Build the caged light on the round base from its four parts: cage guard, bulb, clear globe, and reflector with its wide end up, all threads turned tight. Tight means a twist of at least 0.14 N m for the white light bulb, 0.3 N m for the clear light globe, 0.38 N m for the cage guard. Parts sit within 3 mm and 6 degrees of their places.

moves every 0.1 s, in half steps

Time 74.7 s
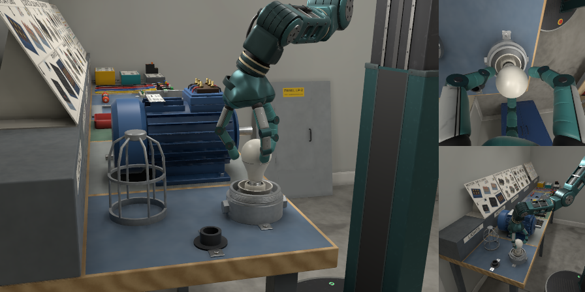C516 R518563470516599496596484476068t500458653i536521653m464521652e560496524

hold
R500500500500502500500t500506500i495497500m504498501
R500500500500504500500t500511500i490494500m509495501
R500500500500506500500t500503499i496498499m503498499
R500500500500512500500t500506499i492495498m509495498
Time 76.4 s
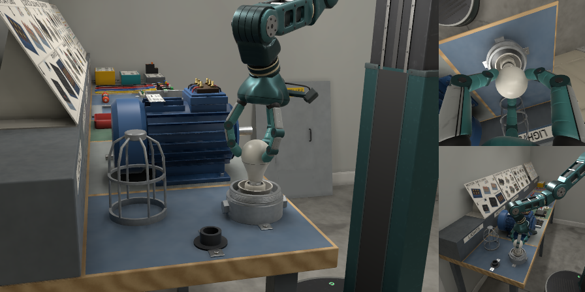C516 R518564470489599487440483422053t500465652i530517652m470517652e551484515

R501500496498614498500
R501500496498614498500
R501500496498614500500i490492497
R501500496498614500500i490492497m510493497
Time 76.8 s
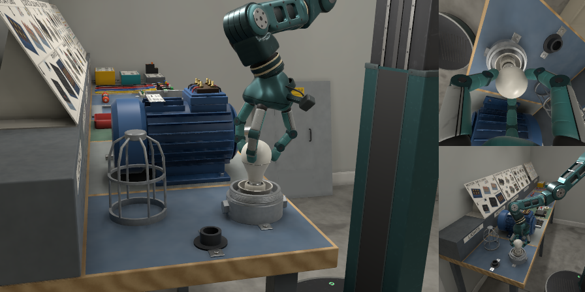C516 R518564470483598499402483489053t500465652i530517652m470517652e550487519

R499500496498614500500i490492496
R499500496498614500500i490492496
R499500496498614500500i490492496m510493496
R497500496498614500500i490492496m510493496
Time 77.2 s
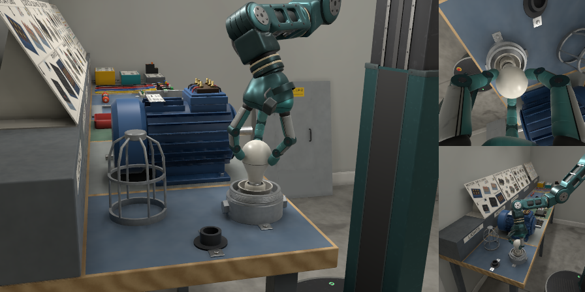C516 R518564470487598512425482564053t500465652i530517652m470517652e554493525

R498500498498614500500i490492496m510493496
R498500498498614502500i490492496m510493496
R498500498498614502500i490492497m510493497
R498500498498610500500i490492497m510493497
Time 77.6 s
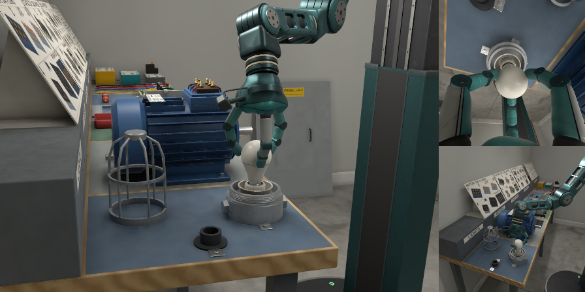C516 R518564470499598517495483598053t500465652i530517652m470517652e558498529

R498500498498592500500i490492496m510493497
R498500498498566502500i489492496m510493497
R500500498500536502500i489491496m510493497
Ri489491496m510493497
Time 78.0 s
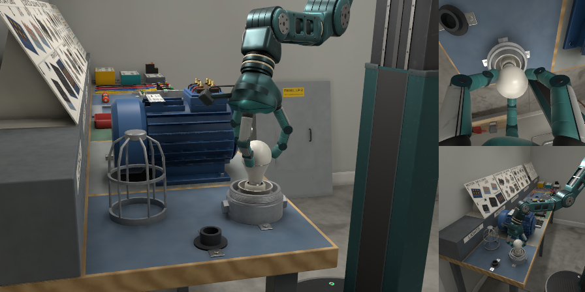C516 R518564470507599515542484589053t500465652i530518652m470517652e561499530

R500500498500502500500i489491496m510493497
Ri489491496m510493497
Rt500506498i492493497m507495498
R500500498500498500500t500502499i497498499m503498499
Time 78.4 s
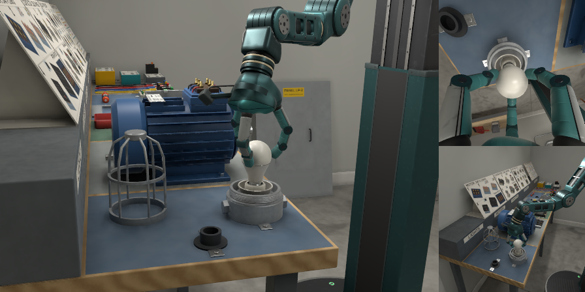C516 R518564470507599514543484589054t500465652i531518652m470518652e561499530

R500500498500494500500t500499500i501500500m499500500
R500500500500492500500t500499500m499501500
R500500500502488500500t500498500i501501500m498501500
R502502502502472500500t500497500i501501500m498501500
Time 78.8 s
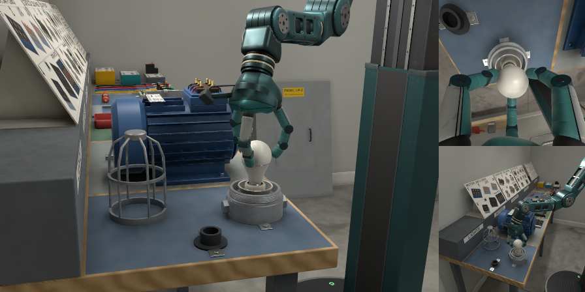C516 R518564469506599515537484591058t500464652i533519652m468519652e560499530

R502502502502450500500t500495500i504502500m496502500
R503502504502422500500t500495500i504503500
R502500502500400500500i503502500m497502500
R502500500500388500500
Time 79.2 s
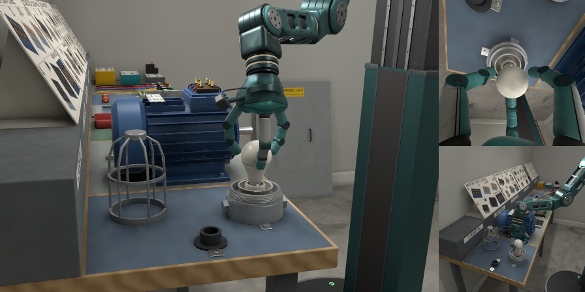C516 R518564470496599516481483597067t500458652i536521652m464521652e558498529

R500500500500386500500
R500500500502386500500
R500500502502386500500
R500498502502386498500
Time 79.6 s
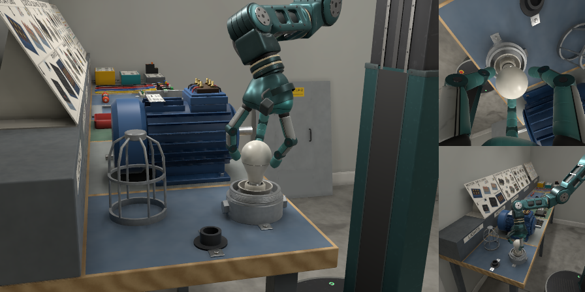C516 R518564470485598509417482552068t500458652i536521652m464521652e554493525

R500498502500386498500
R500498502500386500500
R500500502502386500500
R500500502502386500500
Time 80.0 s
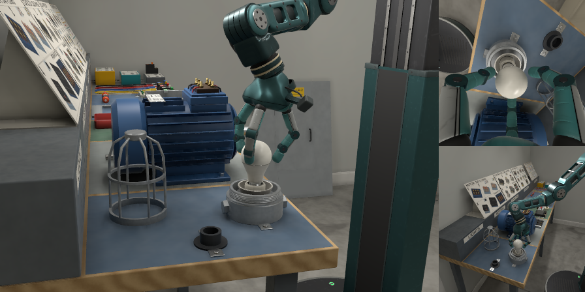C516 R518564470483598496405483476068t500458652i536521652m464521652e550487519

R500500500502386500500
R500500502502386500500
R500498500502384500500
R498500502502384500500
